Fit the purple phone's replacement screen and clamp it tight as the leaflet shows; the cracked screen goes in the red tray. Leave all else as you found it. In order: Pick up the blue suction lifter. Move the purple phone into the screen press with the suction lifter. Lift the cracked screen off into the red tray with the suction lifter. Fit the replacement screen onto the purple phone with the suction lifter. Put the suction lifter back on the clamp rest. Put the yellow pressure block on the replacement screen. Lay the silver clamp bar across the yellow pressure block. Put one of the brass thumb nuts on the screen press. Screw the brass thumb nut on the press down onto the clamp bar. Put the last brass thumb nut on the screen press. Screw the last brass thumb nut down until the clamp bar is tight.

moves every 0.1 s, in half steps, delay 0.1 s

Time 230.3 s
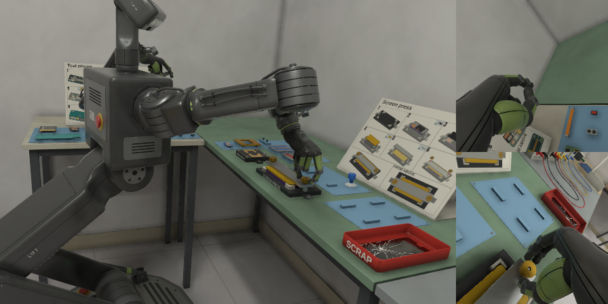C516 R563585497503600500580497440032t516524624i523570625m506573625r490542557l478541552e535520437 L432541652518594529450534420000t533422594i529390621m505460564r490463559l478462555e367566625

R500502500496386502500l500499503e451560388
R500500500498392500500r500500502l501498503
R500500498498396500500l501499503
R502498500498402500500r500500502
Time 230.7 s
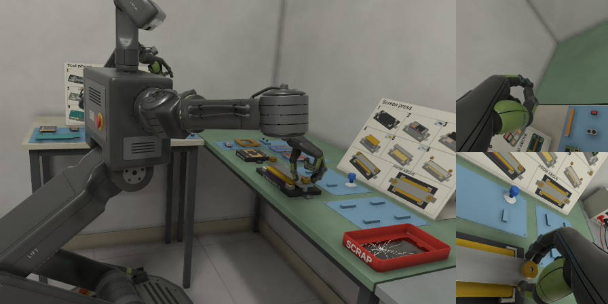C516 R563586498503600500599497517034t515522625i524571625m506572625r490541562l479538557e525532416 L432541652518594529450534420000t533422594i529390621m505460564r490463559l478462555e367566625

R502500500498408500500r500500502
R502500500498412502500r500500502l500500502
R502500500498416502500r500500502
R502500500498418500500
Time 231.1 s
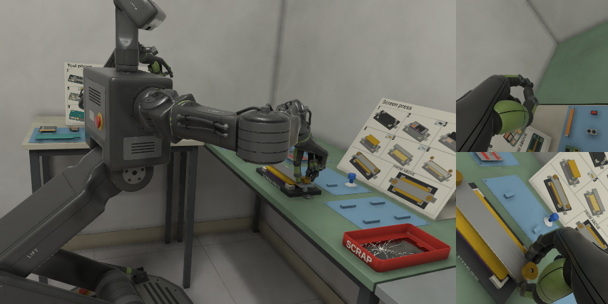C516 R563586498503600499566499575034t515522625i524571625m506572625r490541564l479539559e518538409 L432541652518594529451534420000t533422594i529390621m505460564r490463559l478462555e367566625

R500500500498418500500t500504499i500499500m500499500r500499501
R500498500498416500500t500511498i500496499m500496499r500499499l501501498
R500500502498416500500t500505499i500498500m500498500r500500501l501500500
R500500502496408500500t501514497i499493499m500494498r500500499l500501499
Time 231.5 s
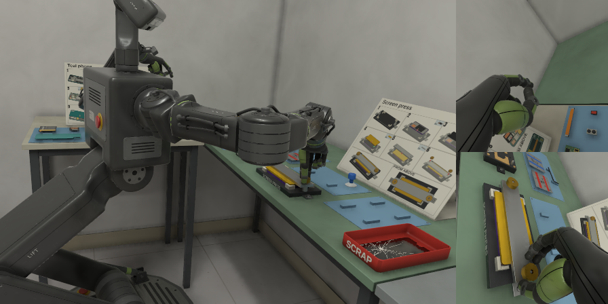C516 R563586498503600500512500599027t516527624i524568625m506569625r490540565l479539559e521536412 L432541652518594529451534420000t533422594i529390621m505460564r490463559l478462555e367566625

R500498502496400500500t502527490i498487496m499488495r500500497l500500498
R502498504500454500500t503538483i498482494m499483493r500500497
R502498506502538500500i499487495r500500497l501501497
R502496506502586498500t498536483i499487496m500484494r500500497
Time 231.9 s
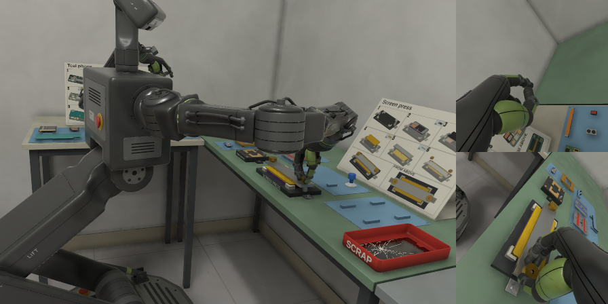C516 R563586497503600500470501595013t523533623i523560623m506564623r490540563l479539557e525535416 L432541652518594529450534420000t533422594i529390621m505460564r490463559l478462555e367566625

R502496506504592498500t495532484m500483493l501501498
R504496504506590498500t493527488i498490497m500485494r500500497l500500498
R506498504504588498500t492523490i498494498m499488496l500500498
R506498502504586500500t492517493i499497499m499491497r500501497l500500498
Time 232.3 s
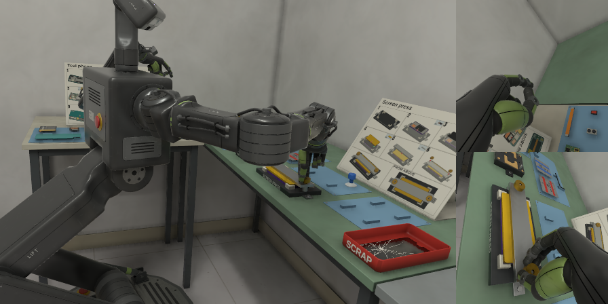C516 R562586498503600500534499594011t522535623i523559623m506565624r490540559l479540554e518538409 L432541652518594529451534420000t533422594i529390621m505460564r490463559l478462555e367566625

R506498500504586498500t491512496i500499500m500493498l500501498
R506498500504588498500t491509497i500501500m501493498
R508496498504590498500t493507498m500493498r500501499l500501499e525476527
R508498498504596498500t495507497i500501500m500492497l500501499e544474548
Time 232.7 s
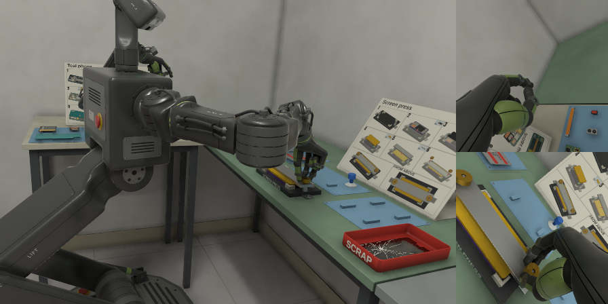C516 R562586498502600500583498556015t517533623i523560624m507568625r490541557l478541552e521537412 L432541652518594529451534420000t533422594i529390621m505460564r490463559l478462555e367566625

R506498496502608498500t496508497m499490496r499501499e559468567
R504498494504614498500t497512496i499498499m499488495r499501499
R502498494504616498500t498516494i499495498m499485494e561456601
R500498492504618498500t498518493i499494498m499484493r500501500
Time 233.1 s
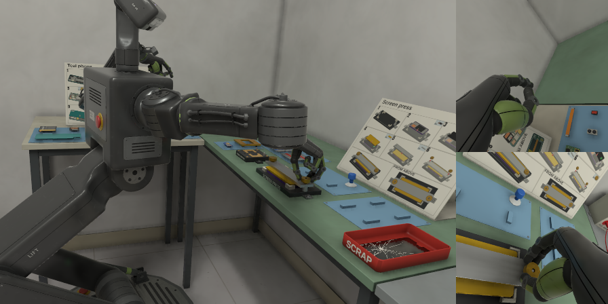C516 R563586499503600501598498483016t517534623i523562624m506568625r490542556l478542551e534529429 L432541653518594529451534420000t533422594i529390621m505460564r490463559l478462555e367566625

R498496490502616500500i499494498e541466600
R494498490502616500500t498508497i499497499m500492497e527452595
R492496492502614500500t498499500i499500500m500501500r500499500e514446587
R490496492500558500500t498497500i500502500m500503500e502462546
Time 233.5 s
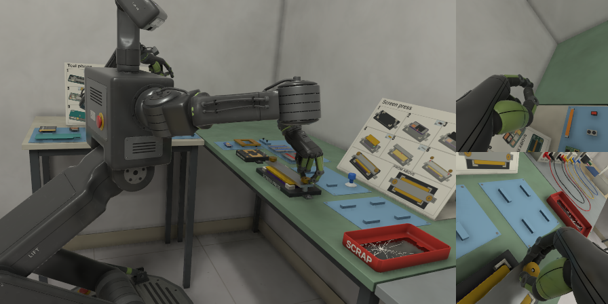C516 R564586498503600501553499415016t520534623i524562624m507568625r490543556l478542551e540520448 L433541652518594529450534420000t533422594i529390621m505460564r490463559l478462555e367566625

R490496494496470500500t497495500i500503500m500504500
R494498494496408500500m500503500
R498498496496390498500i499500499m500501500
R500498498496386498500t499499500m500499500
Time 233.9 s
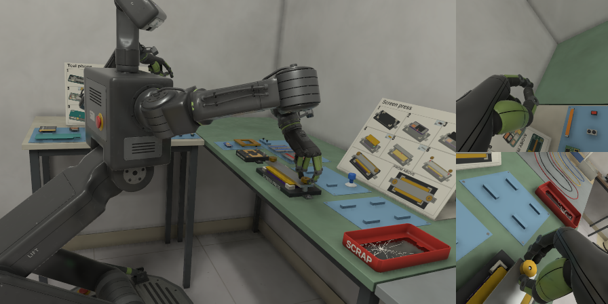C516 R563586497502600500573499432026t518529623i524568625m507572625r490542556l478542551e536520439 L432541652518594529450534420000t533422594i529390621m505460564r490463559l478462555e367566626

R500498500496386500500
R500498500496386500500
R500498500498390498500i499498500
R500498500498396498500
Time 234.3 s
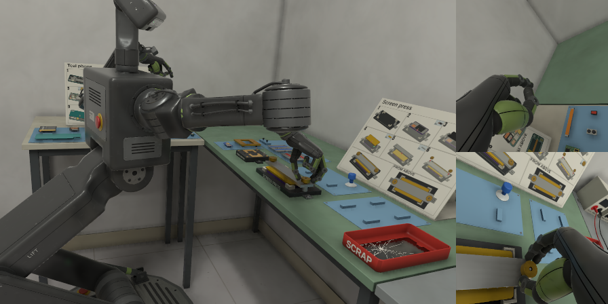C516 R563586498502600499600498508025t518529623i523567624m507571625r490542556l478542551e526530418 L432541652518594529450534420000t533422594i529390621m505460564r490463559l478462555e367566626

R500498500498404498500i500499500
R502500500498410500500t497496501i501504501m499498500r500498510l501497509
R502500500498412500500t498500501i501502501l501497508
R502498500498416500500t499508499i500498500m500495499r500500505l501499504
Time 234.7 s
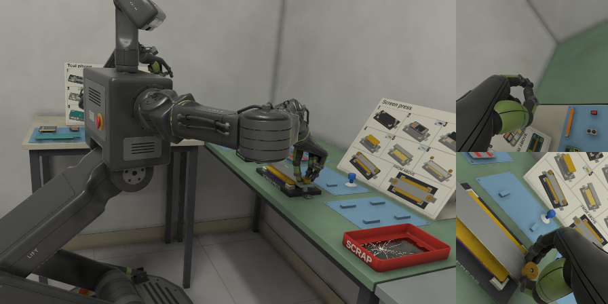C516 R563586498503600499571498570027t516527624i523569625m506570625r490540562l479540556e518537409 L432541652518594529451534420000t533422594i529390621m505460564r490463559l478462555e367566626

R500500500498418500500t499503501i500497501m500496501r500500502l500500502
R500500502498418500500t499497501i500497501m500496501r500500501
R502500502498414500500i500497500m500502500
R502500502498444500500t499508498m500497499
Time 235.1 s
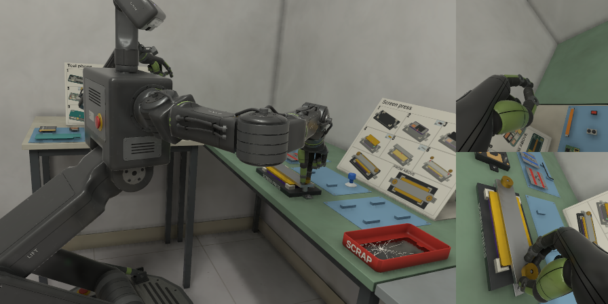C516 R563586498503600500519499598024t516526625i524566626m506566626r490540566l479539559e521536412 L432541652518594529451534420000t533422594i529390621m505460564r490463559l478462555e367566626

R500500502500510500500t501524492i499491497m500490496r500501498l500500498
R500498500502564500500t503536486i498486495m499484494r500500497l501500497
R500498502504582498500r500500497
R500498502502584498500t503530488r500500497l501501497
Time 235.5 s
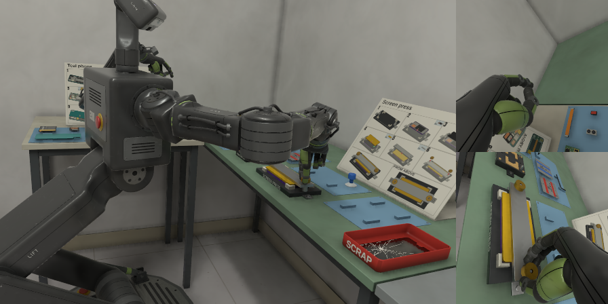C516 R563586497503600500532499595018t516530624i523562624m506565625r490540563l479539557e518538409 L432541652518594529450534420000t533422594i529390621m505460564r490463559l478462555e367566626

R500498502502584500500t502527490i499490496r500500497
R502496502504586500500t501523492i499491497m500488495r500500497l500500498
R502496502504588498500t501521493i499492498m501490496r500500497l500500498
R502496502504594498500t501517494i498494498m501491496l500500498
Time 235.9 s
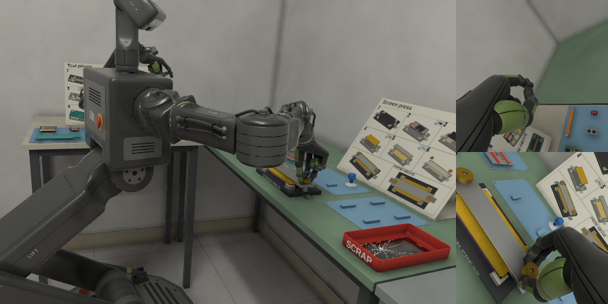C516 R563586498503600500581498558018t516531624i524562624m505565625r490540560l479540554e520537411 L432541652518594529451534420000t533422594i529390621m505460564r490463559l478462555e367566626

R502496500504600500500t500515495m500491497r500501498l500501498e553462562
R500496500506606500500t500512497i499495499r500501498l500501498
R500496500504612498500t500509498i499495499m500492497
R500496498504614500500t500510497i499494498m500491496r499501499l500501499e555460605
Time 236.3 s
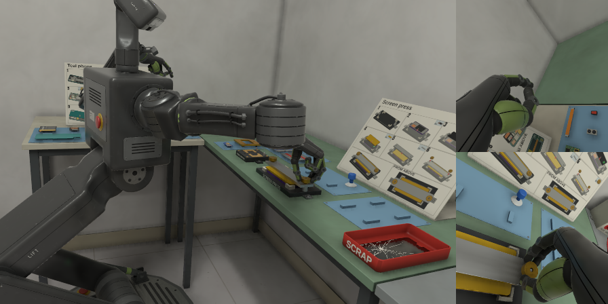C516 R563586498503600501599497488019t516531624i524564625m506567626r490541557l479541552e533529427 L432541652518594529451534420000t533422594i529390621m505460564r490463559l478462555e367566626

R498496498504614500500t500512497m500490496
R496496498504614500500t500507498i499496499m500494498r500501500e533464597
R494498498504614502500t500501500i500499500m500499500r501500500l500499500e520454589
R494496496502580502500t499498500i500501500m500502500e505452562
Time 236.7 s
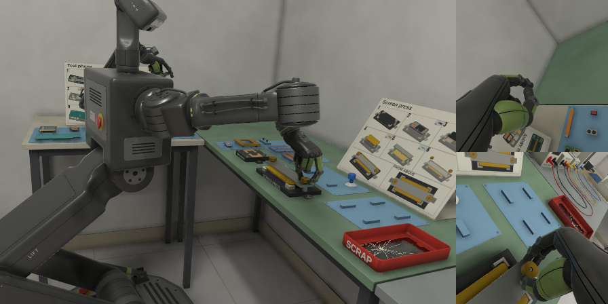C516 R564586498504600500558498418020t517531624i524565625m506567626r490542557l478542551e540521447 L432541652518594529450534420000t533422594i529390621m505460564r490463559l478462555e367566625

R494496496500496502500t499496500i500503500m500504500r500499500
R496498496498422502500t499492500i499505500m500506500r500499502l501500501
R498498496496390502500t499493500i499504500r500498503l501499503
R500498498496404500500t499496500m500500499r500499506
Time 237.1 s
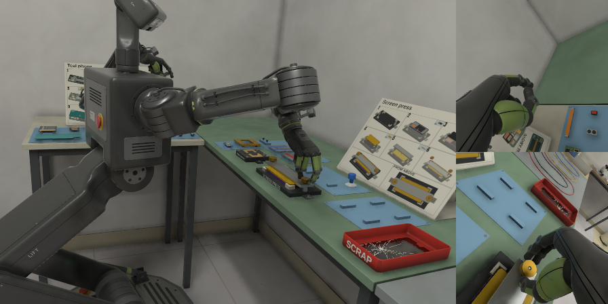C516 R563586498503600500569498427031t516525624i524570626m506573626r491541558l478541552e537519441 L432541652518594529450534420000t533422594i529390621m505460564r490463559l478462555e367566626

R500500500498446500500r499500504l500499506
Rm500498500r499500503
Rr500500502
Rr500500502l500500502
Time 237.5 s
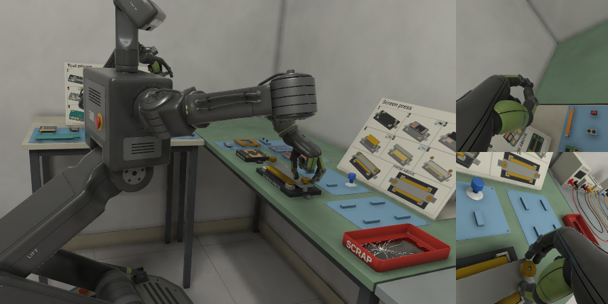C516 R563586498503600500589497455034t515522624i523572626m506572625r490540563l478539558e535521435 L432541652518594529451534420000t533422594i529390621m505460564r490463559l478462555e367566625

Rr500500502
Rr500500502
R502500498
hold
R502500498
R500500498
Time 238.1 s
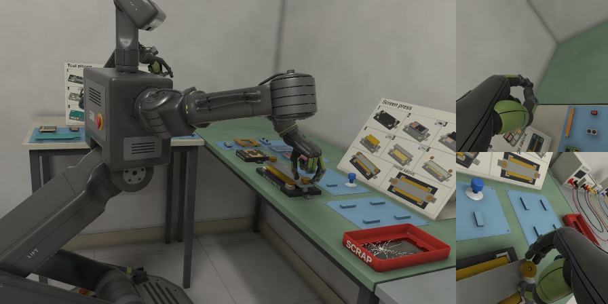C516 R563586497503600500589497455034t515522624i523572626m506571625r490540566l478539559e535521435 L432541652518594529451534420000t533422594i529390621m505460564r490463559l478462555e367566626

hold
R500500498500498500500
R500500500498462500500
R500500500498418502500
R502498498496396500500
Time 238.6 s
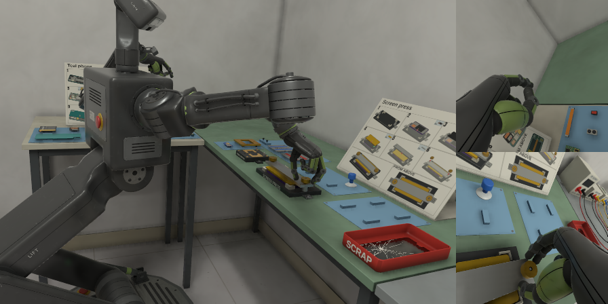C516 R563586498502600500598498482034t515522624i523572626m506571625r490540566l478539559e531525427 L432541652518594529450534420000t533422594i529390621m505460564r490463559l478462555e367566626

R502498498496394500500
R500500500496400500500
R502498500498406500500
R502498500498410500500i500498500m500499500
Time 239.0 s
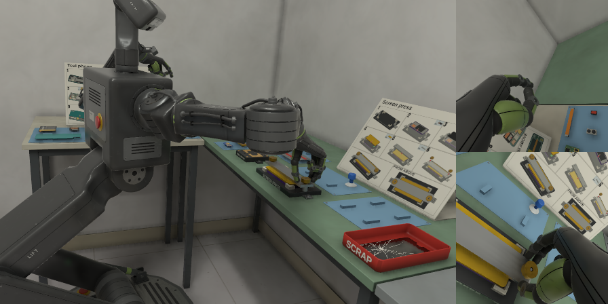C516 R563586498503600499585498553034t515522624i523572626m506571625r490540566l478539559e520535411 L432541652518594529451534420000t533422594i529390621m505460564r490463559l478462555e367566626

R502500500498414500500t500506499i500496499m500497499
R502500500498418500500t500503500i500498500m500498500
R502498500498418500500t500508499i500495499m500496499r500501499
R500498500498416500500t500503500i500496500m500496500r500501500
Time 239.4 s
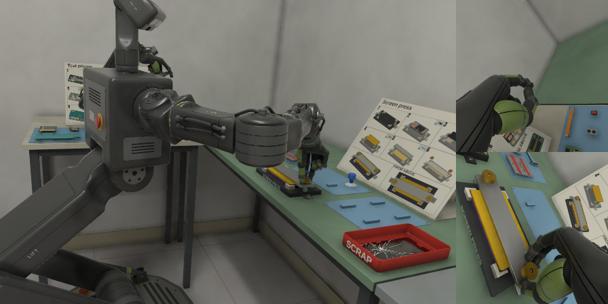C516 R563586497503600499539499592026t515527624i523568625m506569625r490540566l478539559e518537409 L432541652518594529451534420000t533422594i529390621m505460564r490463559l478462555e367566626

R500500502498416500500t499500500i500495500m500496500
R500500504500454500500t499497500m500496500r500500501
R500500502502520500500t500511497i499496498m500496498r500500499
R500500500502568500500t502528491i498490496m499490495r500500497l501500497
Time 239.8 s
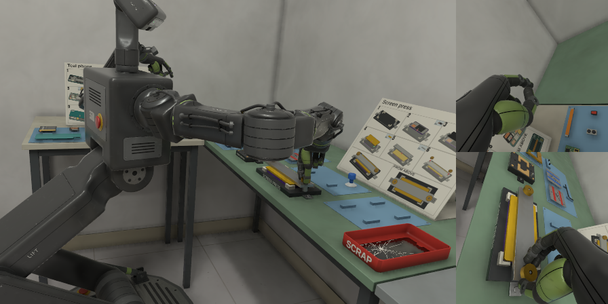C516 R563586498503600500513500599022t516526624i523563625m506564625r490541566l478539559e520536411 L432541652518594529450534420000t533422594i529390621m505460564r490463559l478462555e367566626

R500498500502584500500t504538484i498485494m499485493
R502498500504584500500t504535485m499484492r500500497
R502498502504586500500t503532486i498484494m500482492r500500497l501500498
R502496502504586498500t502530488i498486495m500483493l501501498
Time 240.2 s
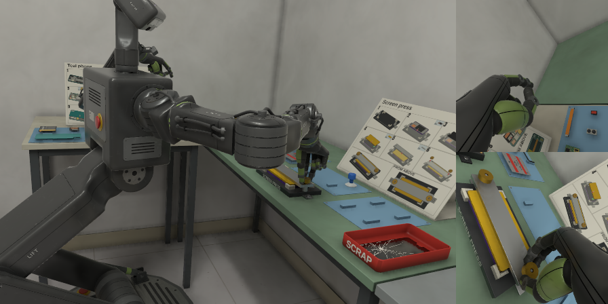C516 R563586498503600500568498574017t517531623i523562624m506565624r490540562l479539556e518538409 L432541652518594529451534420000t533422594i529390621m505460564r490463559l478462555e367566626

R502496500504588498500t501526490i498487496m500484494r500500497l500500498
R502496500504592500500t501523492i498489497m499487495l500500498
R502496500504598500500t501520493i498490497m499489495r500501497l500500498e555460567
R502498498504606500500t500515495i499492497m500491496l500501498
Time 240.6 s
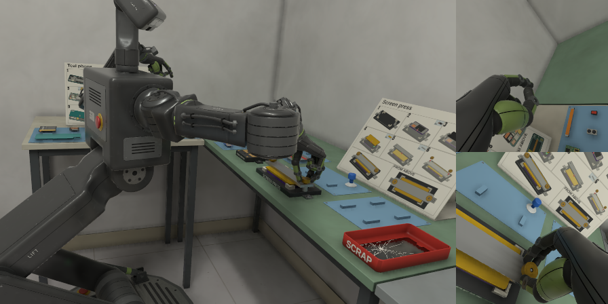C516 R563586498503600500599497515018t516531624i524563625m506566625r490541559l479540553e526533418 L432541652518594529451534420000t533422594i529390621m505460564r490463559l478462555e367566625

R500498498504610500500t500512497i499493498m500492497e561456599
R500496498504614500500t500512497m500490496r499501498l500501499
R498496496504614500500t500513496m499489495l500501499e543470600
R496498496504614500500t500508498i499496499m500494498r500501500e531464595
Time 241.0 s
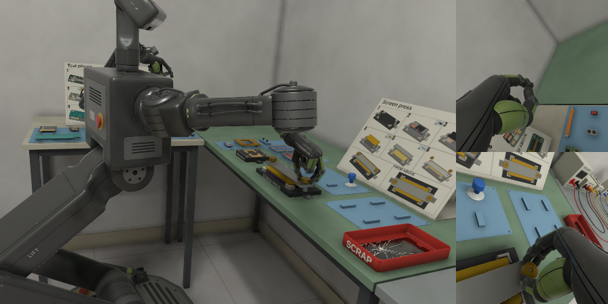C516 R564586498503600501579498438019t516530624i524563625m506566625r490542556l478541552e538525438 L432541652518594529450534420000t533422594i529390621m505460564r490463559l478462555e367566625

R494498496504614500500t500501500i500499500m500499500r501499501l500499501e518458585
R494496496502572502500t500498500i500502500m500502500l500499501e505460554
R496496496498486502500t501496500i500503500m500503500
R498498496496418502500t501494500i499505499m500506500r500500502l501500501
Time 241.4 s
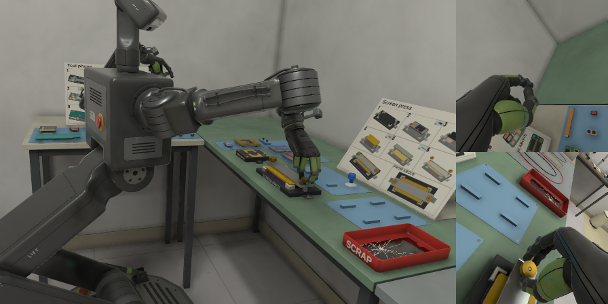C516 R563586498503600500546498411024t516528624i525567626m506569625r491541557l478540552e539518449 L432541653518594529450534420000t533422594i529390621m505460564r490463559l478462555e367566626

R498500496496390502500i499505499m500504500r499499504l500500503
R500500498496386500500t499496500m500501500l500499503
R502500500496386500500t499498500r500498503
R500500500496388500500i500500501m500499500r500500502l500500502
